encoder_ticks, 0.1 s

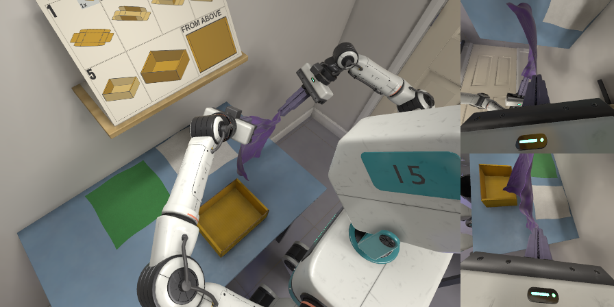R joints 87 73 -60 105 -71 82 -33, 480 -278 243, 33 48 -81, 91 -40 13, 2. L joints 128 22 -109 87 -34 45 154, 497 -94 334, 16 -74 -66, 97 24 -3, 2. Torso joints 292. Base. Camera 183 332 969, 36 -41 -84, -73 -69 2
3034,2877,1361,3240,1243,2984,1672,2,3508,2304,806,3038,1658,2555,3803,2,292,0,0,2048

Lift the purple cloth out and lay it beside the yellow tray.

3054,2868,1365,3225,1248,3047,1655,2,3484,2324,823,3070,1660,2533,3773,0,292,0,0,2048
